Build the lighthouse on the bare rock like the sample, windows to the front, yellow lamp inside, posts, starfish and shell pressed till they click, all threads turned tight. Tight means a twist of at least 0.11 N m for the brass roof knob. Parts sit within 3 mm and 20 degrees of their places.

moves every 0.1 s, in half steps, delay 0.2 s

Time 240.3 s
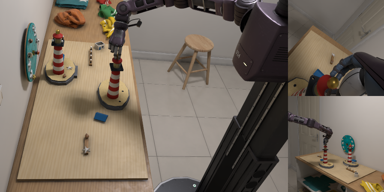C540 R499688536500600499492499400024t513521605i520557605m505558605r492534556l482533550e558618558

hold
Rt500505500i499496500m500495500
hold
Rt500505500i500496500m500495500
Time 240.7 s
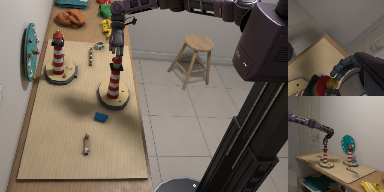C540 R499687536500600499511499401023t513521605i520557605m505558605r492534556l482533550e554619553

Rt499501500i500496500m500495500
Ri500499500m501500500
Rt500507498i499499499m500498499r500500499
Rt501513496i499497499m500496498r500500497l500500498
Rt502515495i499495498m499494497
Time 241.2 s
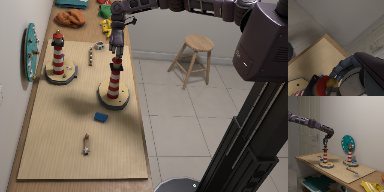C540 R499687536500600500511500401016t513524605i520553605m505553606r492534556l482533550e554619553

R503498498500504500500i499494498l500500498e500492504
R503498498500524500500i499493498m500493497r500500498l501500498
R503498498502548499500m500494498r500500498
R503498498502576499500r500500498l500500498
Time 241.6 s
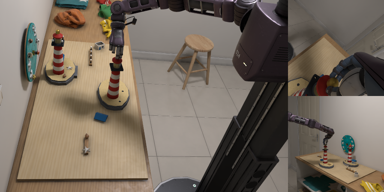C540 R499688536500600500509500400013t513527604i520553605m505553605r492534553l482533548e555618555

R503498498500596500500
R503498498501600502500t501513496r500500498l500500498e561466554
R502498499501596502500
R502498499501582502500
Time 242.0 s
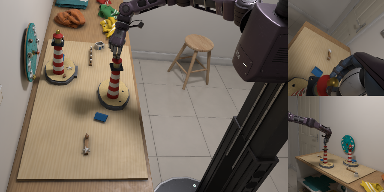C540 R499688536501600501465501406013t513527604i520553605m505553605r492534551l482533546e564615563

R502498499499566503500t501512496r500501498l500501499
R502498499498552501500
R502498499499546498500
R503500498499546498500t501508498i499495499m500496498r500501499l500501499
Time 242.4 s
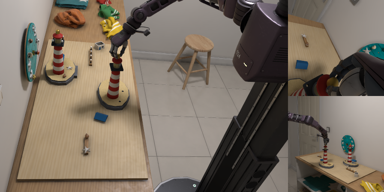C540 R499688536500600501418500443013t513527604i520553605m505553605r492534548l482534544e570607569

R503500498500556500500e517518508
R503500498500566500500
R503498501501576502500t502510497i499494498m500494498r499501499
R500498500503588501500t502510497i499493498
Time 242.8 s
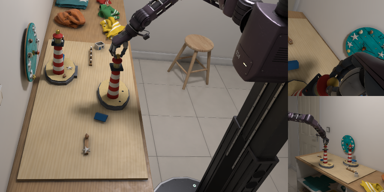C540 R500688536501600500404501473014t512527604i520554605m505553605r492535547l482535543e572608570

R500500500503602501500t501511496i499492497m500493497
R500500500501610502500
R502500499501612502500m500494498e447518458
R502498499500608500500t501513496i499493498m500495498e439510449
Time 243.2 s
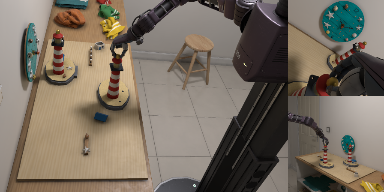C540 R499688536500600500406500534013t513527604i520553605m505552605r491536547l482535543e567613566

R502500496501606497500e425480436
R503502498501606497500e411446417
R503498501502608499500e409432404
R503496501503610501500e424444401
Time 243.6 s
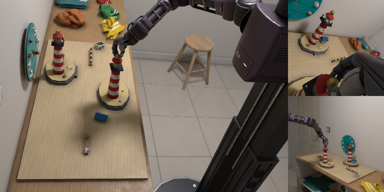C540 R499688536500600499445501584013t513527604i520553605m505552604r491536547l482535543e557614558

R503496501503610501500e442468407
R503498501502596499500e458488420
R503498501500576500500t501511497i499494498m500496499e473496439
R503498501500546500500t501505499i500498500m500498500
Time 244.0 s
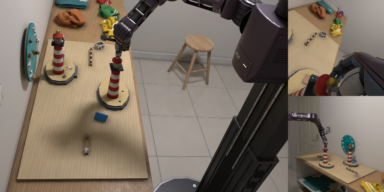C540 R499688536500600500516500599013t513527604i520553605m505552604r491536547l482535543e542603539

R504498500500520500500t501500500i500501500m500501500
R504498500t501498500i500503500m500503500
Rt501498500i500504500m500504500
Rm500503500
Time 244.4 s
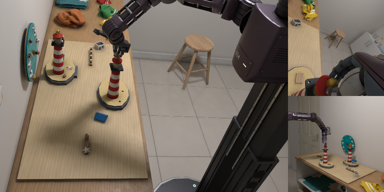C540 R499688536500600500551500586015t512525605i520553605m505552605r491536547l482535543e538603531

hold
Rt501500499
hold
hold
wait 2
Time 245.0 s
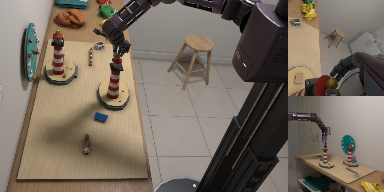C540 R499688536500600500550500586022t513522604i520557605m505556605r491536547l482535543e538603531

R503498498500476500500
R503498498500450500500
R504498500500422500500r500500501l500500501
R504498500500404500500t500499501m500501500r500499503l500499503e523478550
R505500497500394500500i500501500e540498577
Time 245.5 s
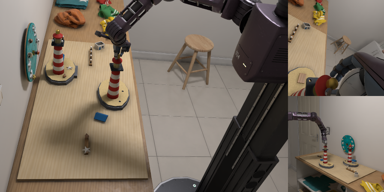C540 R499688536500600500531500595021t513522604i520557605m505556605r491536547l482535543e539601533

R505500497498390501500
R502498499498390501500r500500502l501499503
R501498497498392501500m500501500
R501498497500392500500
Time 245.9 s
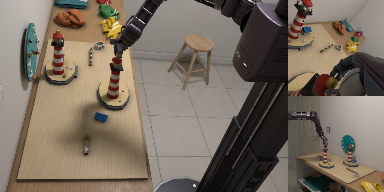C540 R500688536500600500452500588023t513521605i520557605m505557605r491535550l482534546e548598548

R502498499500390500500r500500502l500500501
R503498501498390501500l500500501
R503498501499394503500l500500501
R503498501498406501500r500500502l500500501
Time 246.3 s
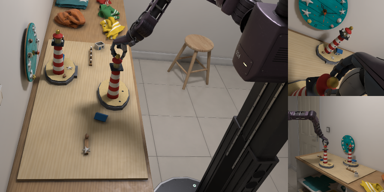C540 R500688536501600500405501531024t513521605i520558605m505558605r491535553l482533548e558596560

R500498500500418500500
R500500500500426500500l501500501e525520520
R500498500498440501500r500499501e524526518
R498496501499452503500e519528514
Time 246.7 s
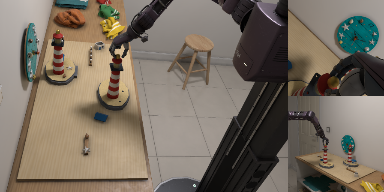C540 R500688536501600500403502474024t513521605i520558605m505558605r491535554l482533549e565598565

R497496499499458503500
R501498497501460502500
R503498493500462500500
R504500495500456500500e515542505
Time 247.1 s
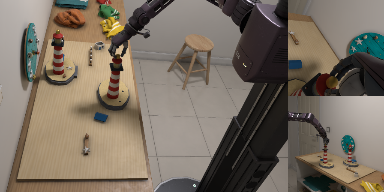C540 R499688537500600500413500450024t513521605i520558605m505558605r491534555l482533550e567602567

R503500498500438500500
R504500500500418500500
R500496496498402501500
R498496494498394501500
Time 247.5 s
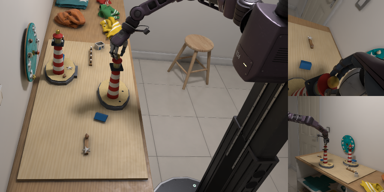C540 R500688537501600501442501419024t513521605i520558605m505558605r491534555l482533550e568612567

R498498494498404501500
R501498494498420501500
R503498498500452500500
R504498500503478501500e480498480
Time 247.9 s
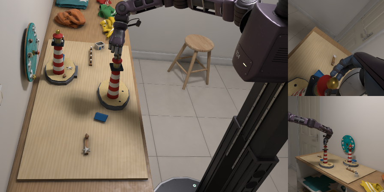C540 R499688536500600499502499400024t513521605i520558605m505558605r491534555l482533550e556618556

R504498500503494501500
Rt500504500i500497500m500497500
Rt500506500i500496500m500496500
Ri500496500m500496500
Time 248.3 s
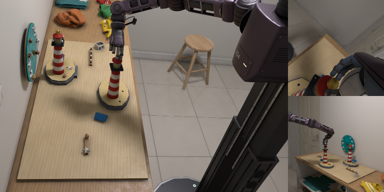C540 R499688536500600500512500401024t513521605i520557605m505558605r491534555l482533550e554618553

Rt500505500i499495500m500496500
Rt500500499i499495500m500496500
Ri500495500m500501500
Rt500507498i500499499m500499499
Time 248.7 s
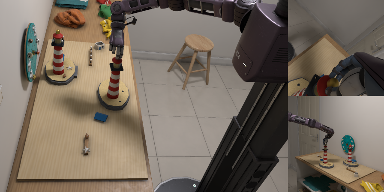C540 R499688536500600500512500401015t513525605i520552606m505554605r491534555l482533550e554618553

Rt501513497i499498499m500496498r500500498l500500499
R502498499500502500500t501514497i499497499l500500498
R502498496500520500500t500511497r500500497
R502498496500544500500i499495498l501500498
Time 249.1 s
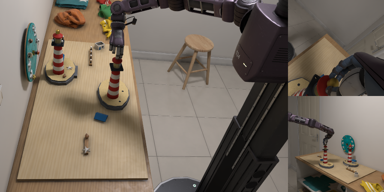C540 R499688536500600500511500401013t513527604i520552606m505554605r491534554l482533549e554618553

R502498496500572500500m500495498r500500498l501500498
R502500499500592500500r500500498
R502498499501600502500t501511497r500500498l500500498e562466555
R502498499501598502500t501512497m500494498r500500498
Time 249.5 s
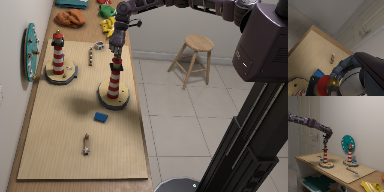C540 R500688536501600500469500405013t513527604i520552605m505554605r492534551l483533546e563615563

R502500499501586502500t501513496i499494498r500500498l500500498
R500500500498568501500i499493498m499492497r500501498
R500498500498554501500l500501499
R500500500500548500500r500501499l500501499
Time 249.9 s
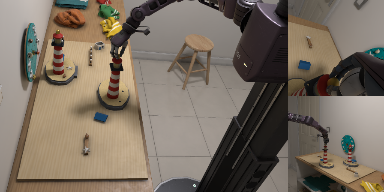C540 R500688536500600501422500438013t513528604i520552605m506554605r492534549l482533544e570608568

R502500499500546500500r500501499
R502500499499552498500e510512505
R502500499499564498500
R501500502502576499500
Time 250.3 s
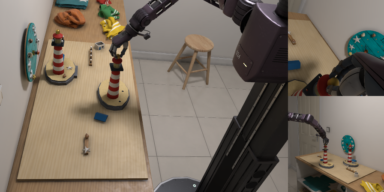C540 R500688536500600500406500465012t513528604i520552605m505554605r492535548l482534543e570606569

R501498502503586501500
R501500502503600501500
R501500502501610502500
R501500502501612502500
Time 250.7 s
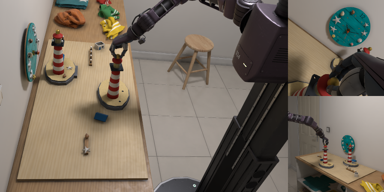C540 R500688536501600500402501521013t513528604i520552605m505554605r492535548l482534543e569611568

R501500502503610501500e441518450
R503502501502606499500e425490436
R504502500501606497500e414452422
R506500501502608499500e412434409
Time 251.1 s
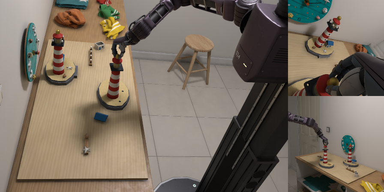C540 R499688536500600499442500582012t514528605i520552605m505553605r492535548l482534543e558614558

R507498503503612498500e423444402
R506498501503610498500e438466404
R506498501502598499500e453484416
R506498501501582502500m500495498r500501499e468490432
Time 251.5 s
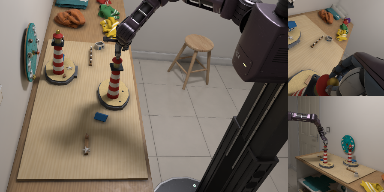C540 R499688536501600500512500599013t514527605i520551605m505553605r492535548l482534543e543604540

R504498500501556502500t500507498i499498499m500498499
Rt501500500i500501500m500501500r500499500
Rt501498500i500503500m500502500r500499501
R504498500497500499500t501497500i500505500m500505500
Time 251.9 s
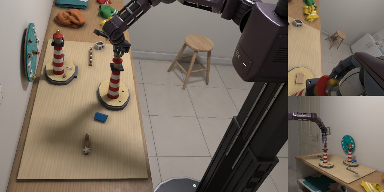C540 R499688536500600501551499586015t513525605i520551605m505553605r492536547l482534543e538603531

Rm500503500e499498498
Rm500501500
Rt500500499
hold
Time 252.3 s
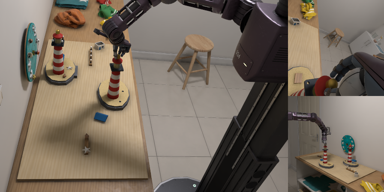C540 R499688536500600500551500586022t514522605i520556605m505557605r492535548l482534543e538603531

hold
Rt499499500r500500502l500499503
Ri500501500m500501500r500499503
Rl501498503
Rr500499505l501500504
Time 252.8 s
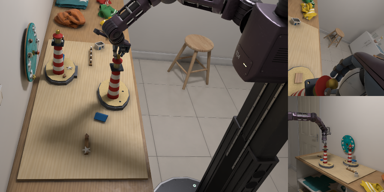C540 R499688536500600500551500586022t514522604i520557605m505556605r492535550l482533545e538603531

R503500498501496502500
R505500497500486500500t499500500
R505498497500474500500l500500501
R503496498500468500500r500500501
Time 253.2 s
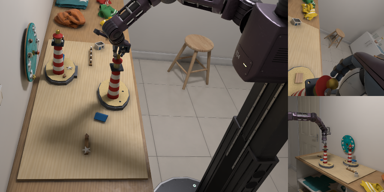C540 R499688536500600500548500588023t513521604i520557605m505557605r492534554l482533549e538602531

R503498498500458500500
R503498501500432500500
R504500500500404500500e531488563
R503498498500386500500e547504587
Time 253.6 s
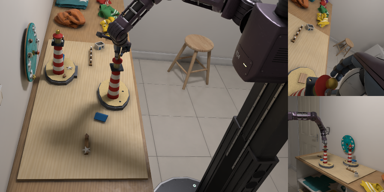C540 R499688536500600500519500598023t513521604i520557605m505557605r492534555l482533550e540599534

R503500498498382501500e564520602
R501500497498382501500
R501498497498384501500
R501496497499384503500
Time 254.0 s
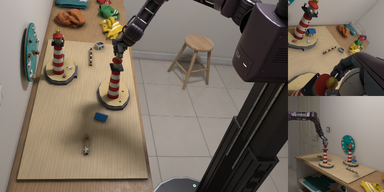C540 R500688536501600500444501583023t513521604i520557605m505557605r492534555l482533550e550600552

R502498499499388503500
R503498501501402502500
R501498502501424502500
R500498500500458500500
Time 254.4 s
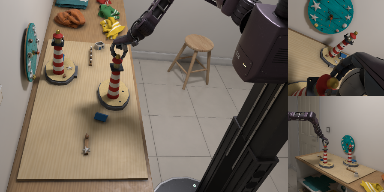C540 R500688536500600500403500523023t513521604i520557605m505557605r492534555l482533550e561599563

hold
hold
R502500499t500505500i500497500m501496500
hold
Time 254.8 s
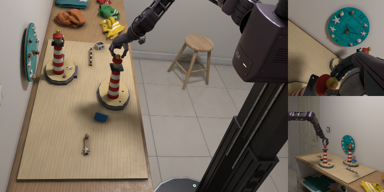C540 R499688536500600500400500504023t513521604i520557605m505557605r492534555l482533550e563599564

Ri500497500
Rt500504500i500497500m500496500
Rt500499500i500501500
Rt500502499i500499500m499500500
Rt501508498i499497499m499498499r500500499l500500499
Rt501510497i499496499r500500497l500500498
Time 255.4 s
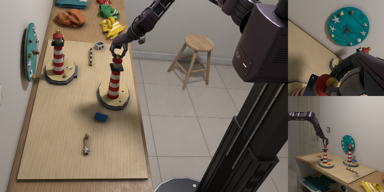C540 R499688536500600500400500505016t513525604i520555605m505553605r492534555l482533550e563599564

R502498499500504500500t500507498i499497499
R501498497500526500500t500508498i500496499m500497499l501500498
R501498497500552500500t500507498r500500498l501501498
R501498497500580500500t501508498r500500498
R501500497500598500500t502509498i499495499m500496499r500500498l500500498
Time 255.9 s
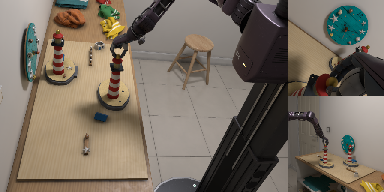C540 R500688536500600500401500516014t512527604i520554605m505552605r492533552l482533547e562600564

R500500496501608502500r500500498l500500498
R500500496502610499500t503511497i499495499m500496498r500500498e470562465
R501500497502612499500t504513496m500496498r500501498l500500498e459542451
R504502500501612497500l500501499e443502430
